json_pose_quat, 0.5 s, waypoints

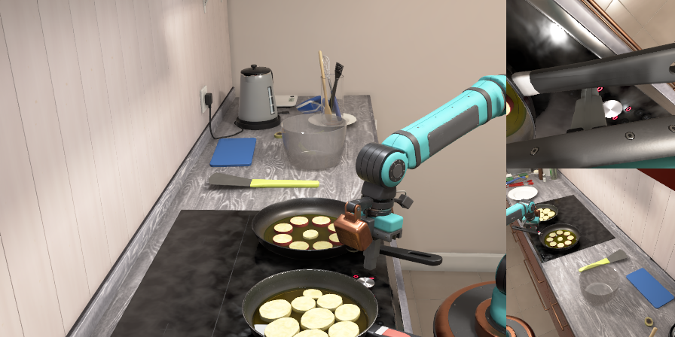R 700 174 28, 13 5 -99, -39 92 0, 0. Camera 1311 1169 717, -31 -88 -37, -93 35 -5
{"arm": {"position": [0.700, 0.174, 0.028], "rotation": [0.070, -0.200, 0.977, 0.013], "gripper": 0.000}}

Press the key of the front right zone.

{"arm": {"position": [0.701, 0.173, 0.014]}}
